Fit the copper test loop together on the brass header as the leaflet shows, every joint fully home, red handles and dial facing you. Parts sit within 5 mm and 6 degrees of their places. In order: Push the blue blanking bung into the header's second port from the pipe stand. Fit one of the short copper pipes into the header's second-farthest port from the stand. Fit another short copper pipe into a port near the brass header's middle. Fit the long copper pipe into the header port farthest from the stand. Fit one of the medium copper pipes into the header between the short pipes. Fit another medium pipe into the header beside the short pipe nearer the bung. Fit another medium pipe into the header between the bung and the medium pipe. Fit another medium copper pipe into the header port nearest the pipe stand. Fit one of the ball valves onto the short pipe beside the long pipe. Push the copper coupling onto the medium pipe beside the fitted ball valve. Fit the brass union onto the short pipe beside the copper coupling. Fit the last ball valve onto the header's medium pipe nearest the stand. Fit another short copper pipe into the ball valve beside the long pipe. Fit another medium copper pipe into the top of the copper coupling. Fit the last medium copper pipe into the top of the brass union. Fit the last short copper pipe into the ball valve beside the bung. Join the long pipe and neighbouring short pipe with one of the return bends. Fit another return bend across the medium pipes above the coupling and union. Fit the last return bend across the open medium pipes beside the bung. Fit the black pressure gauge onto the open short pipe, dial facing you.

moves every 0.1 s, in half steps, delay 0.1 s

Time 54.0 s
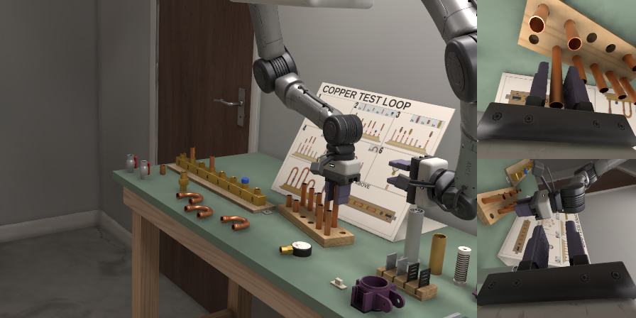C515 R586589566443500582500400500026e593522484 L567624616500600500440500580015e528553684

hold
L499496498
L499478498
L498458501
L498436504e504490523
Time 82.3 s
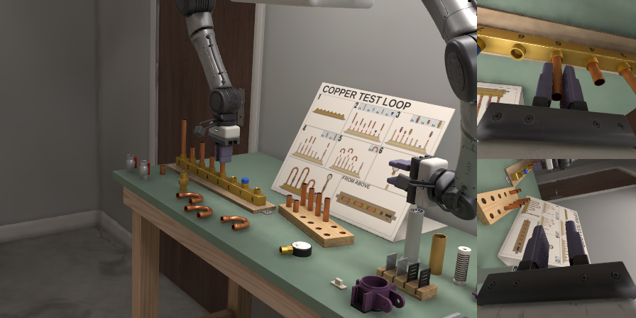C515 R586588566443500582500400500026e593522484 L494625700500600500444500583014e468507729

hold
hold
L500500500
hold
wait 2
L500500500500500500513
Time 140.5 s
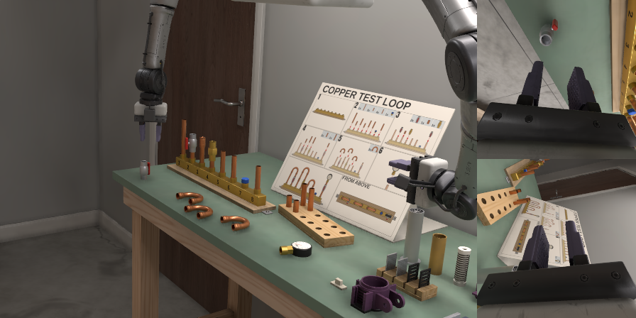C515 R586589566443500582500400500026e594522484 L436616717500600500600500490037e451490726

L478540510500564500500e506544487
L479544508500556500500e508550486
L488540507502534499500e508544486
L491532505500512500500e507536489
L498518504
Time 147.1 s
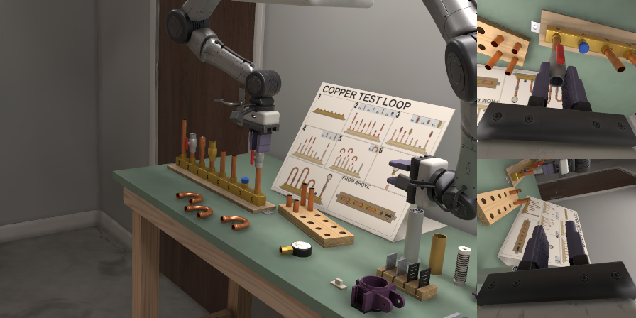C515 R586589566443500582500400500026e594522484 L519606663500600500442500581020e464526713

L500516500
L500512500
L500506500
L500504500
hold
hold
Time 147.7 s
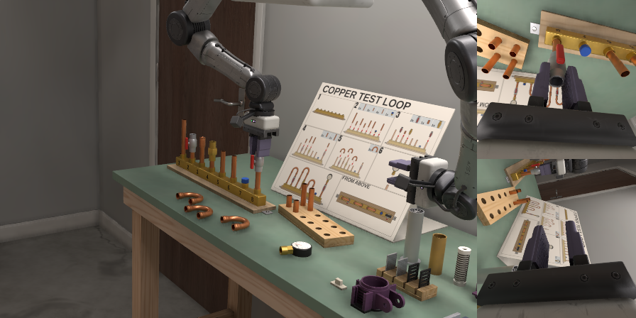C515 R586589566443500582500400500026e594522484 L519609663500600500442500581020e464527712

L500500500
hold
L500500500
hold
L500500500500500500513
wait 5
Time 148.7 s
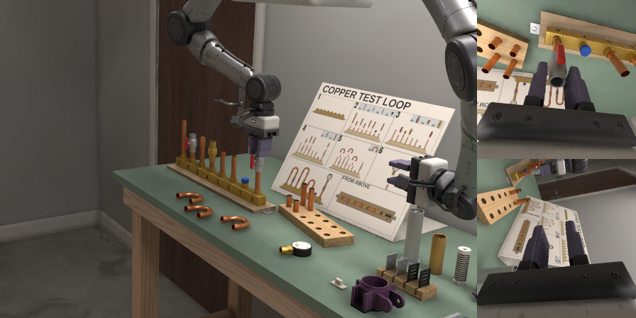C515 R586588566443500582500400500026e594522484 L519609663500600500442500581033e464527712

L500494500
L500478500
L504464495500502500496
L519460484500504500500
L537468469500508500500
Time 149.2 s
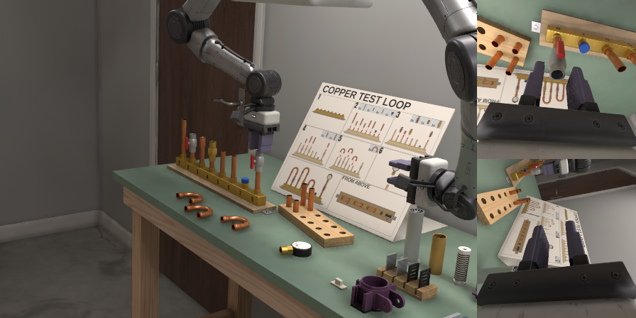C515 R586589567443500582500400500026e594522484 L520603662500600500443500582033e465526713

L558488449500512500500
L569508440500514500500
L573524438500516500500e568568453
L565538445500516500500e567558456
L552552455500514500500e557546459
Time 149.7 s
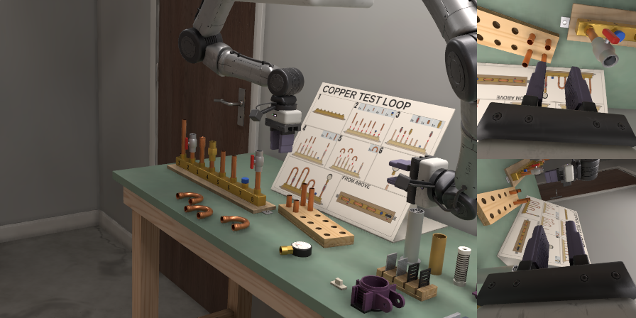C515 R586588566443500582500400500026e594522484 L537604648500600500453500588029e480543702

L538562466500512500500
L525568479499512498500
L514564489499510498500
L504548495
L500530500
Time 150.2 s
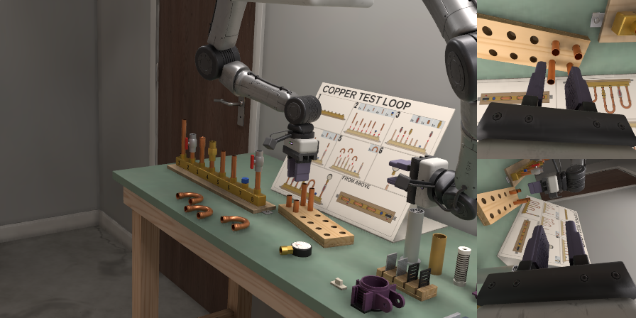C515 R586589566443500582500400500026e594522484 L545621641500600500463500593029e488549694

hold
L500502500
hold
hold
L500516500
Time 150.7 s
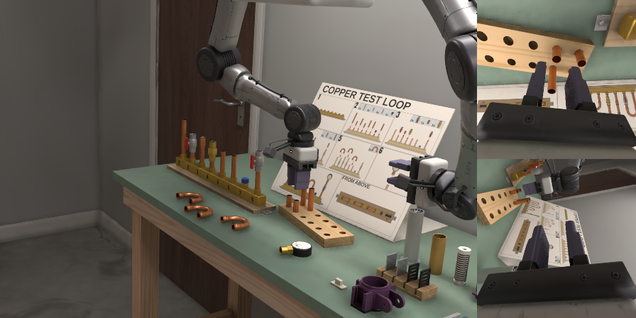C515 R586589566443500582500400500026e594522484 L544624641500600500463500593029e488549693

L500532500
L500540500
L500542500
L500540500e514508489
L500538500
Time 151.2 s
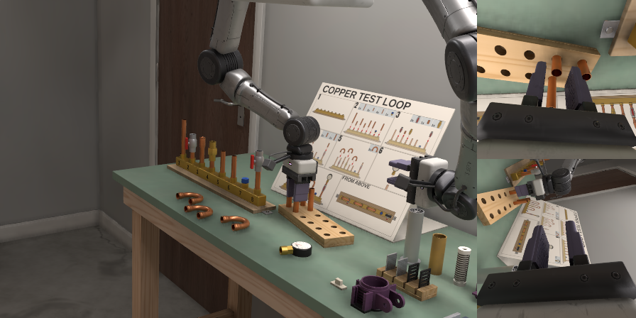C515 R586589566443500582500400500026e594522484 L544634641500600500463500593029e490551690

L501532502
L499524498
hold
hold
L499500503500500500471
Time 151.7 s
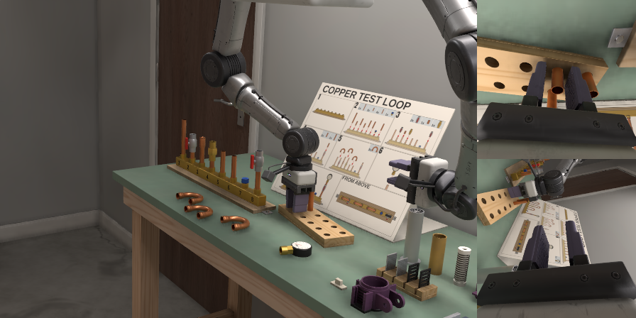C515 R586588566443500582500400500026e594522484 L545639641500600500463500593029e491552688

hold
hold
hold
hold
hold
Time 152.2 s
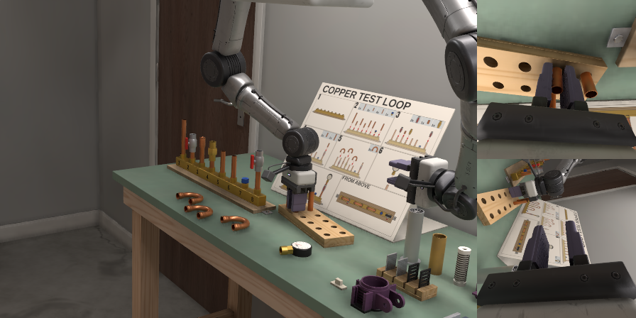C515 R586589566443500582500400500026e594522484 L544639641500600500463500593014e491552689

L500496500
L502478499
L500458500
L496440505
L492428514e481480535
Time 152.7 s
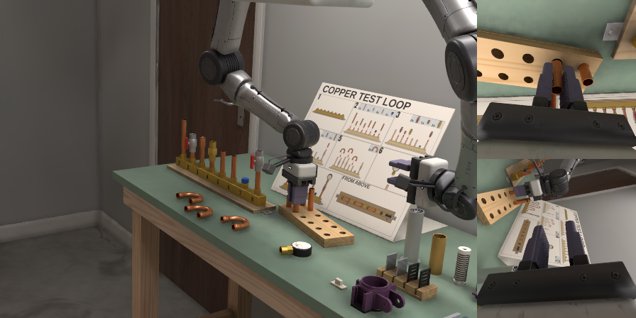C515 R586588566443500582500400500026e594522484 L544631642500600500463500593014e489551692

L483426533500498500500e475470547
L472432551500496500500e464460556
L459444568501494502500e455450561
L454456583501494502500
L449466591500494500500
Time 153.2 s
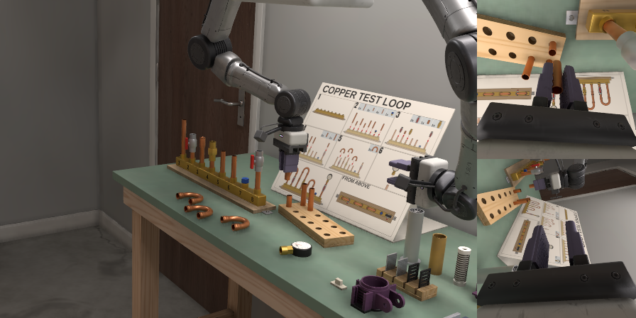C515 R586588566443500582500400500026e594522484 L536614657500600500459500591014e478538707

L447470592500494500500
L446472590500494500500
L446474590
L442476587500496500500
L441476586500494500500
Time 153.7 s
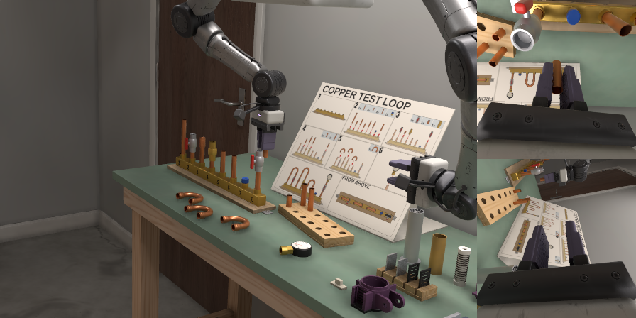C515 R586589566443500582500400500026e594522484 L521606681500600500455500589014e465516722

L439476585500494500500
L436480584500494500500
L433482584500494500500
L431482580500494500500
L427484578500494500500
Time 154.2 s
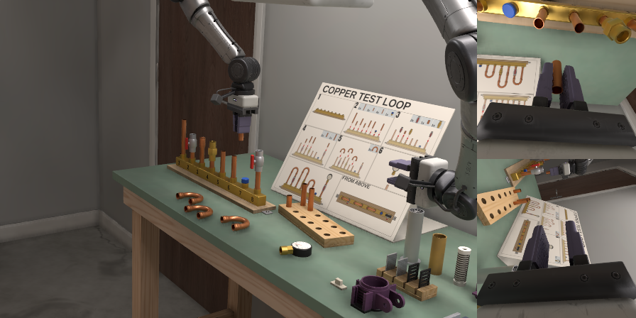C515 R586589566443500582500400500026e594522484 L503600704500600500450500587014e457491730

L425488577
L424488575501496502500
L423488574501494502500
L422490572500494500500
L424492573502494499500
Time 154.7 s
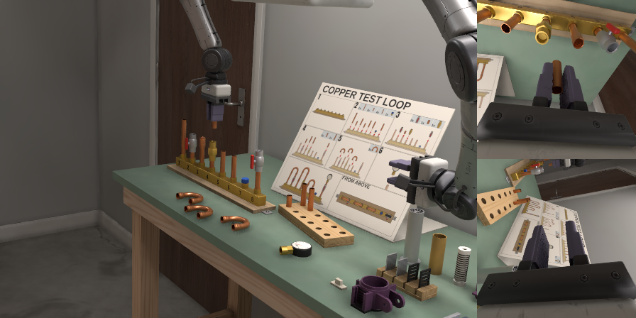C515 R586589566443500582500400500026e594522484 L482597725500600500446500584014e455474732

L430498567
L442506555500498500500
L465516535
L483522515
L495516503
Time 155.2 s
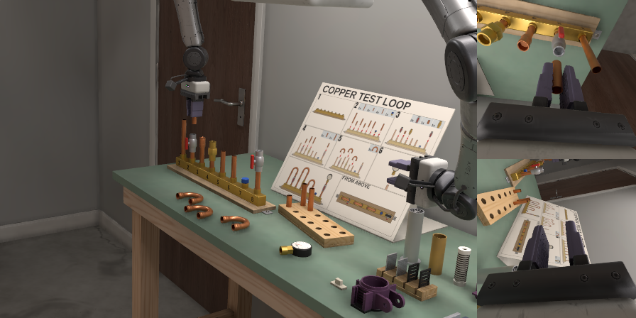C515 R586589566443500582500400500026e594522484 L469600737500600500444500583014e455473732

hold
hold
L500500500
hold
L500502500
L500514500
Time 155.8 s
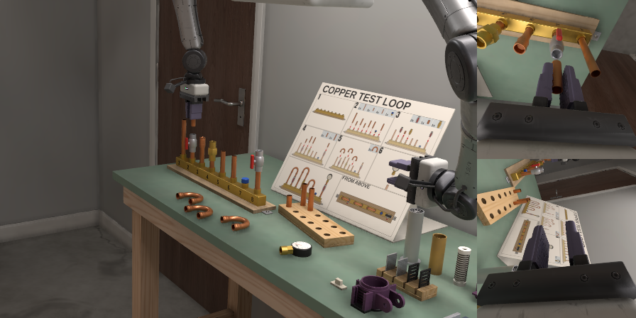C515 R586589566443500582500400500026e594522484 L468600737500600500444500583014e455474732

L500524500
L500526500
L501522502
L501518502
L500516500
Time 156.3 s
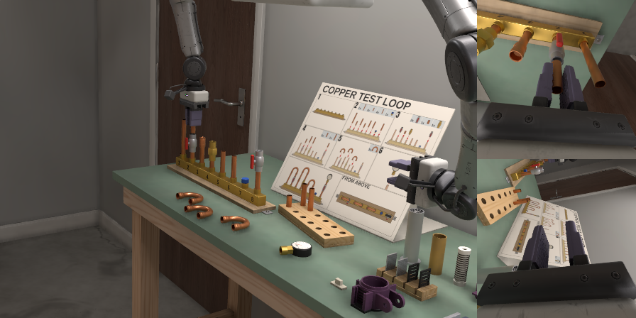C515 R586588566443500582500400500026e594522484 L468606738500600500444500583014e455480731

L500516500
L500516500
L500516500
L500514500
L500508500
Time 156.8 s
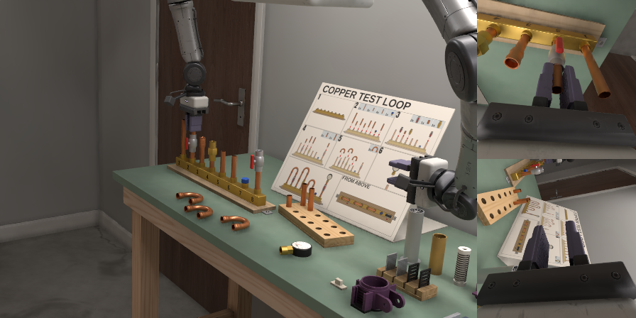C515 R586588566443500582500400500026e594522484 L468610738500600500444500583014e455484730

hold
hold
L500500500
hold
hold
hold
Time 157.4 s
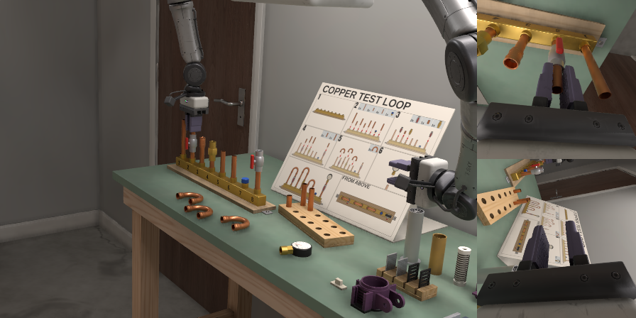C515 R586589566443500582500400500026e594522484 L468610738500600500444500583014e455484730

L502502499500500500513
hold
L500500500
hold
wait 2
L500494500
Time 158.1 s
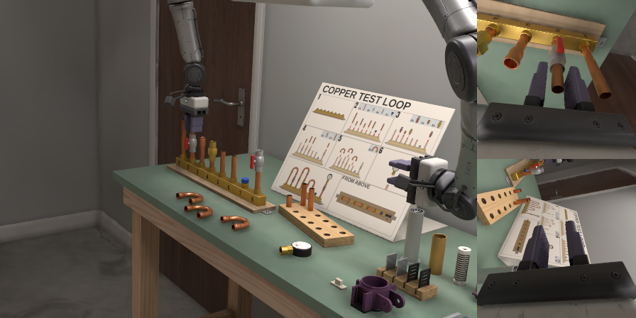C515 R586589566443500582500400500026e594522484 L469610738500600500444500583027e455484730

L499476498
L501454497500500500503
L505438497
L513434487
L527444470500502500500
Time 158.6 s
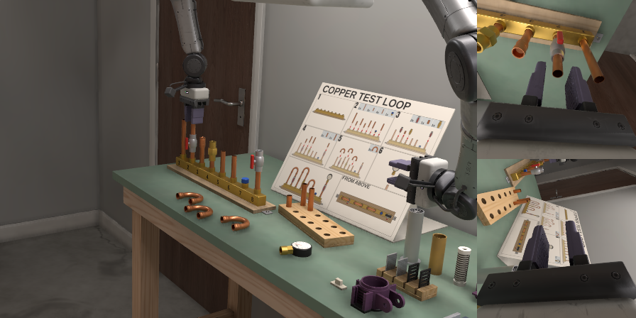C515 R586589566443500582500400500026e594522484 L469599737500600500444500583030e455471732

L542464452500504500500
L558488438500504500500
L570506426498506501500
L573516420498506501500
L573520420500506500500
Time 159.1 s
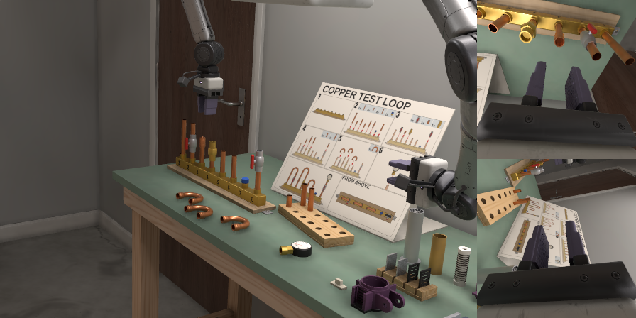C515 R586589566443500582500400500026e594522484 L484594721499600500448500585030e455474732

L574524421500506500500
L574524421499506498500
L574522421499506498500
L574522421500506500500
L574522421
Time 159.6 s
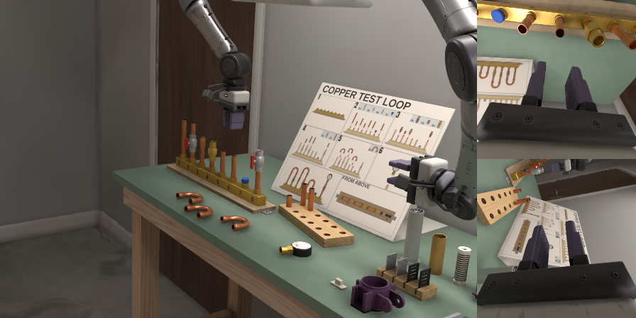C515 R586589566443500582500400500026e594522484 L504600699500600500452500588030e458497728

L573522420500504500500e532596472
L574524421500506500500
L574524421500506500500
L573522420500506500500
L574522421500506500500
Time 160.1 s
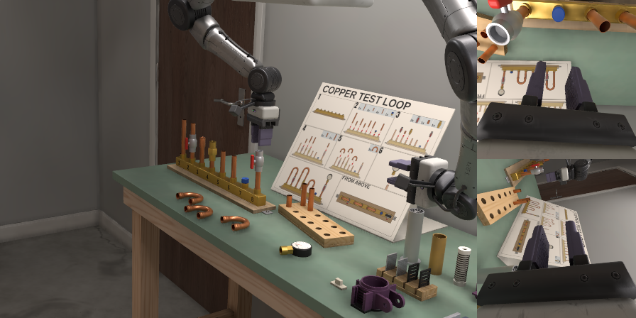C515 R586589566443500582500400500026e594522484 L525607677500600500457500590030e468523718

L574522421500506500500
L573522420500506500500e565576448
L574524421500506500500e571570447
L572526425499504498500e567562444
L563528430499504498500
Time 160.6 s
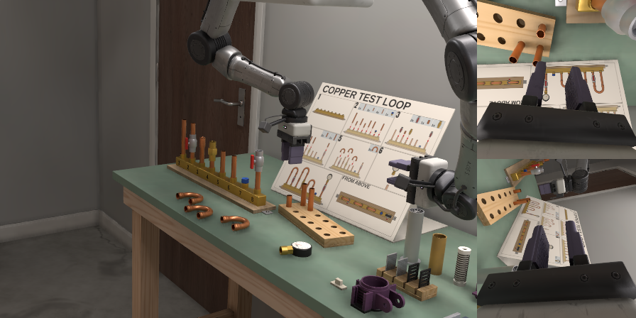C515 R586589566443500582500400500026e594522484 L545613656500600500462500592030e486544703

L549530445
L530530468
L512526486
hold
L502502499500500500500
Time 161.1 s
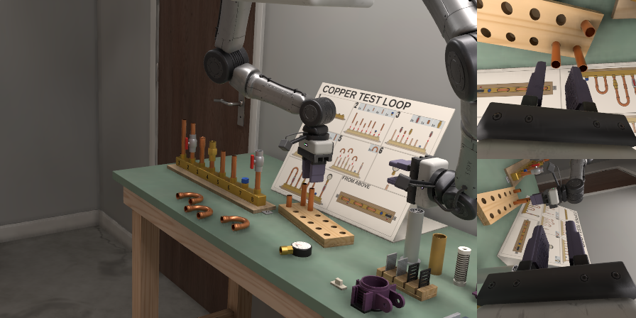C515 R586589566443500582500400500026e594522484 L555621645500600500463500593030e494550694

hold
hold
L498520501
L498540501
L500546500
L500544500
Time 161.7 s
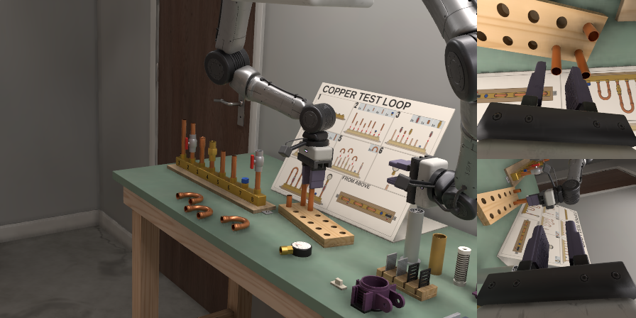C515 R586589566443500582500400500026e594522484 L555626645500600500463500593030e495551692

L500538500
L500532500
L500518500
hold
hold
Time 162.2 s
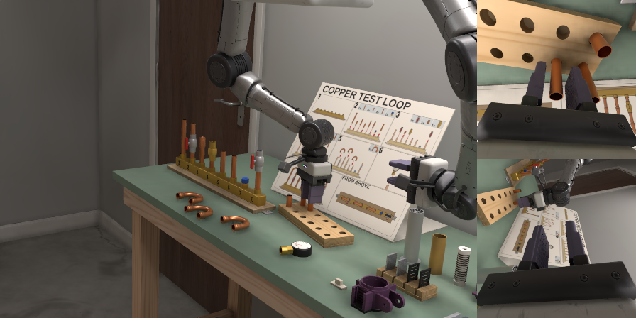C515 R586589566443500582500400500026e594522484 L555634645500600500463500593030e496553689

L500500500500500500470
hold
hold
hold
hold
hold
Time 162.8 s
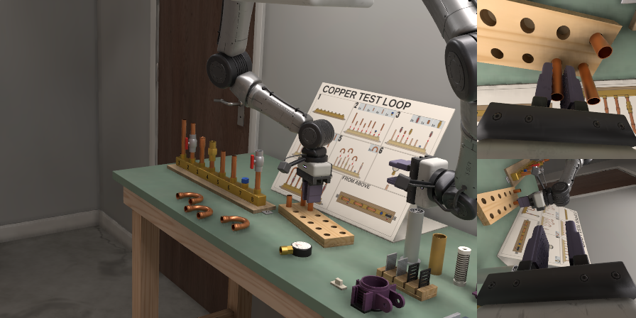C515 R586589566443500582500400500026e594522484 L555634645500600500463500593014e496553689

L500496500
L500480500e500496512
L498460501e495492519
L498438504e488488523
L495422508500498500500e484484528
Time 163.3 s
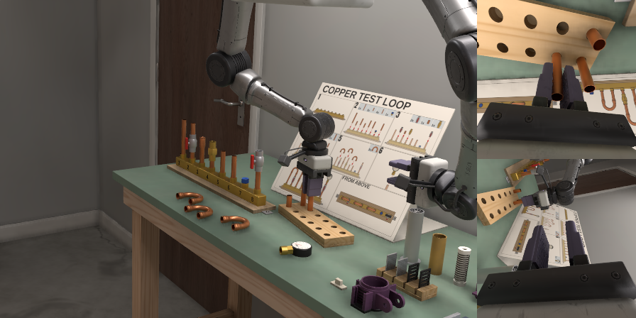C515 R586588566443500582500400500026e594522484 L554626645500600500463500593014e494551693

L488418514500496500500
L479422524
L465432535501496502500
L455444545501494502500
L445462556500494500500
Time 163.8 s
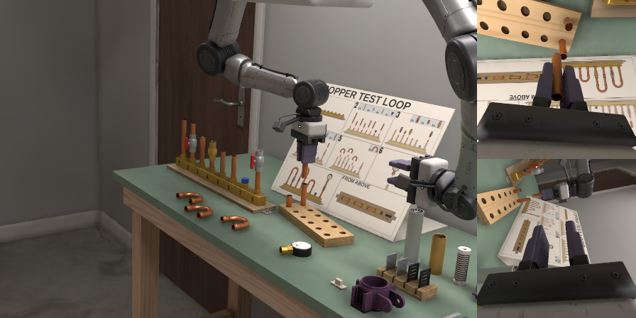C515 R586588566443500582500400500026e594522484 L547606653500600500459500591014e485543703

L436476565500496500500
L432482570500496500500e441428558
L429484572500494500500
L428484575500494500500
L428484575500494500500
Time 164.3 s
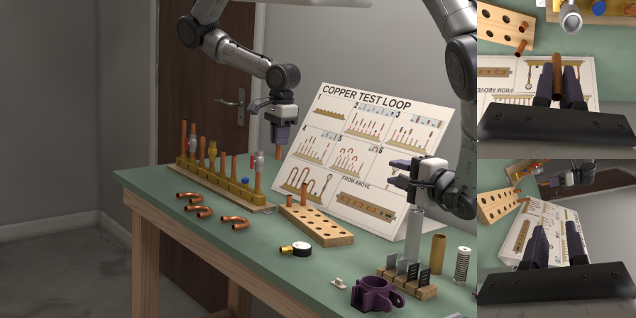C515 R586589566443500582500400500026e594522484 L529600672500600500455500589014e468523718

L428486575500494500500
L427486573500494500500
L427484573500494500500
L428484575500494500500
L428484575500496500500
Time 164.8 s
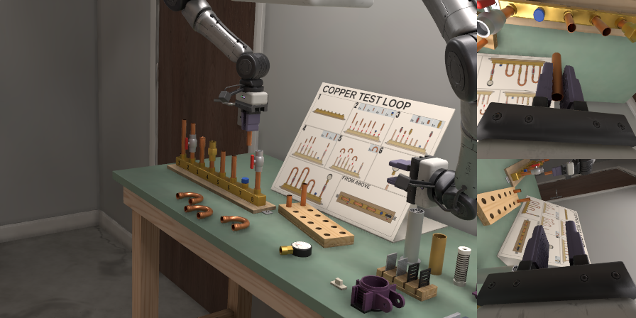C515 R586589566443500582500400500026e594522484 L509596693500600500450500587014e457496728

L427484573501496502500
L427484573501494502500
L428484575500494500500
L428486575500494500500
L429488572500494500500
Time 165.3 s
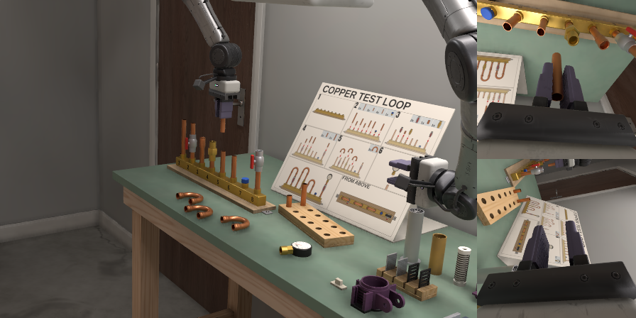C515 R586589566443500582500400500026e594522484 L489592713500600500446500584014e455473732

L437496563
L449504551
L468512533
L484518516
L496514505
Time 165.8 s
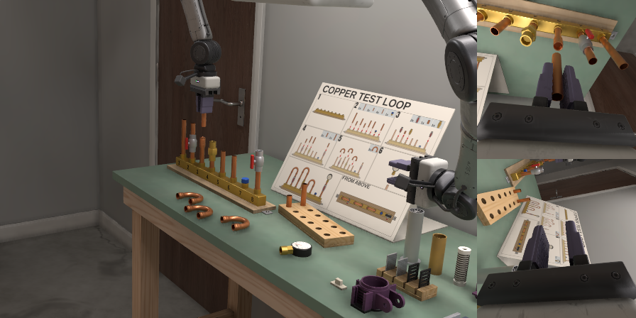C515 R586589566443500582500400500026e594522484 L477593725500600500444500583014e456469732

hold
hold
L500514500
L500528500
L502530499
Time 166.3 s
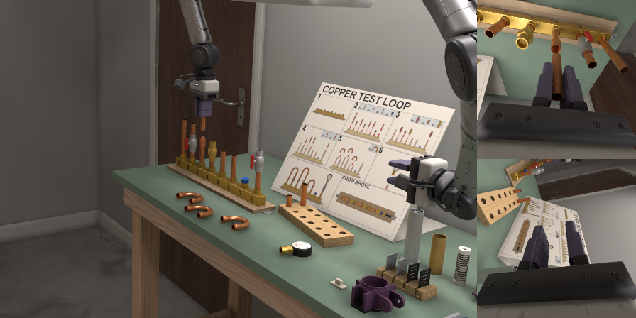C515 R586589566443500582500400500026e594522484 L477597725500600500444500583014e455472732

L500524500
L500520500
L500516500
L501514502
L500516500
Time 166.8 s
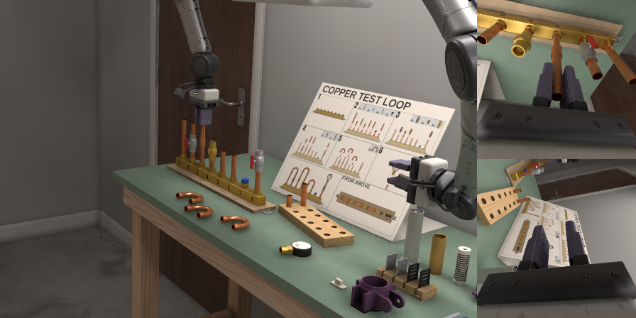C515 R586588566443500582500400500026e594522484 L477603725500600500444500583014e455478731

L500516500
L500514500
L500508500
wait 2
L500500500
hold
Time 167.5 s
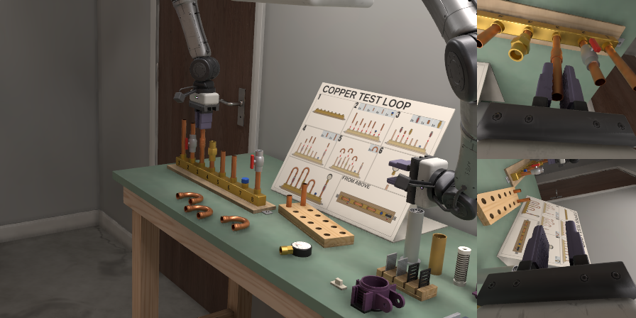C515 R586589566443500582500400500026e594522484 L477605725500600500444500583014e455480731

hold
hold
L500500500500500500513
hold
hold
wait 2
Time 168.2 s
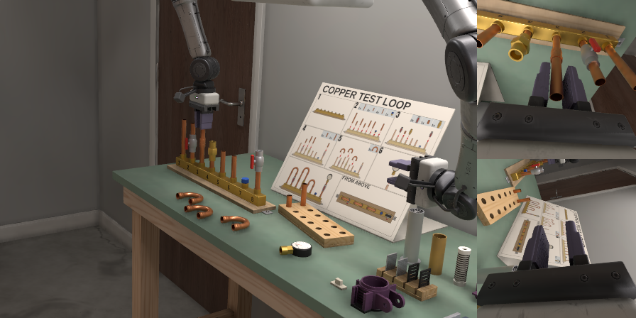C515 R586588566443500582500400500026e594522484 L477605725500600500444500583027e455480731

hold
L500494500
L500476500
L500458500
L500444500
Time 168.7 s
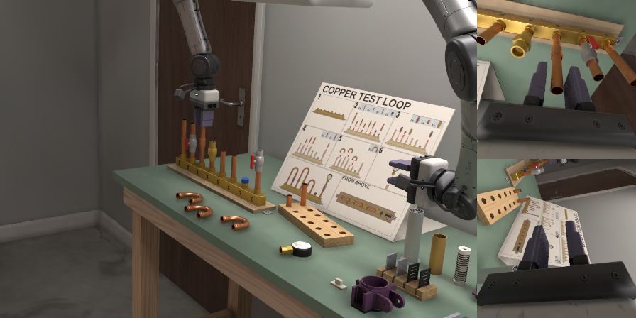C515 R586588566443500582500400500026e594522484 L477600725500600500444500583027e455475731

L504438495500500500503
L514438485
L530452473
L548474455498498501500
L560498441
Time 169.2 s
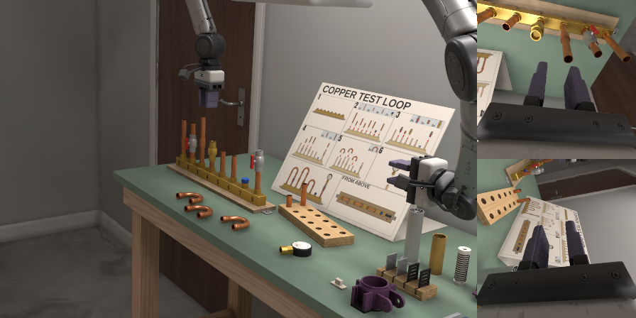C515 R586589567443500582500400500026e594522484 L483586719500600500444500583030e457464733

L570518433
L573530431499498498500
L575534430
L574534429500498500500
L575534430
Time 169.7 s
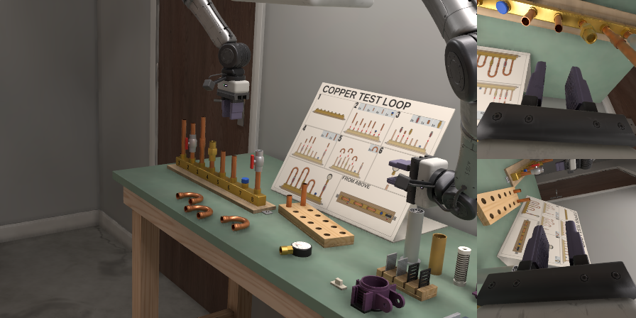C515 R586589566443500582500400500026e594522484 L503594700500600500443500582030e456487730

L574534429
L574534429500498500500
L573534431
L573534431e542600461
L573534431500498500500e549596457
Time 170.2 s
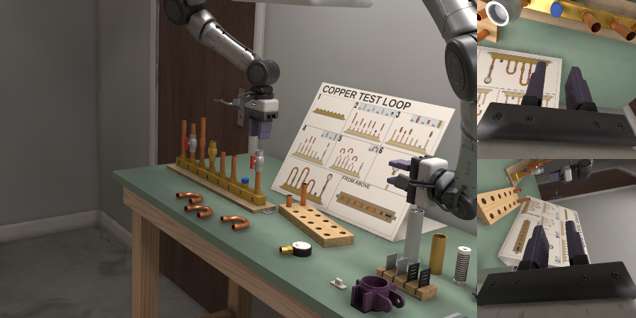C515 R586588566443500582500400500026e594522484 L523603681500600500442500581030e463517720

L575534430e552592451
L572534430e556586446
L572534430500498500500e560580444
L570536433e560570444
L563538442
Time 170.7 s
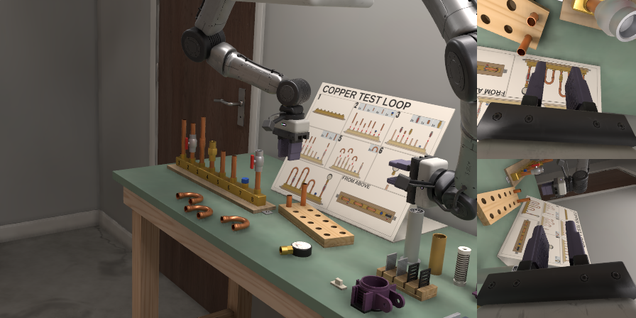C515 R586588566443500582500400500026e594522484 L544613662499600500440500580030e479540705

L548538455
L529534474
L512526488
hold
hold
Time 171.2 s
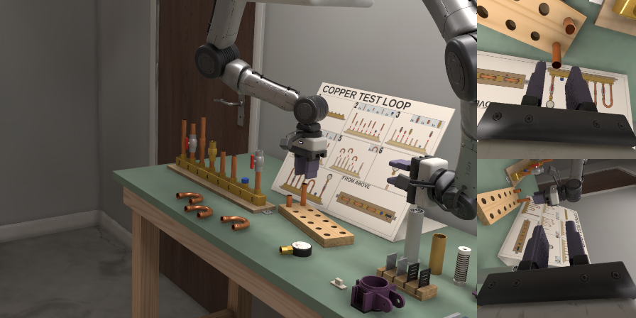C515 R586589566443500582500400500026e594522484 L551621655499600500440500580030e487547697

L500500500
hold
L500508500
L498526501
L500540500
L500546500
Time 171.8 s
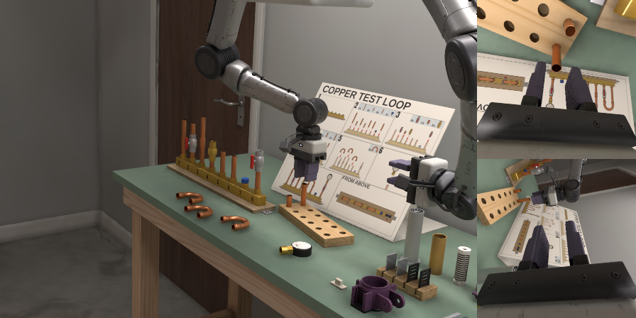C515 R586589566443500582500400500026e594522484 L551624655499600500440500580030e487548696

L500544500501500497500
L500538500
L499528498
L500512500
hold
